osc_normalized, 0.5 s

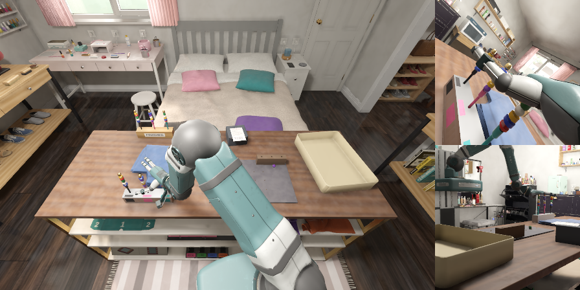R 525 368 947, 38 27 -88, 72 52 47, 96, tips 117 36 51, 27 142 98, 4 153 102. Base. Head -8 47. Camera -7 162 1680, 69 -10 -71, -14 -99 0

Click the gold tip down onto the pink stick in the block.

[-0.003, 0.013, 0.141, 0.000, 0.000, 0.000, -1.00, 0.000, 0.012, -0.012, 0.000, 0.000, 0.000, 0.000, 0.000, 0.000, 0.000, 0.000, 0.000, 0.000, 0.000]
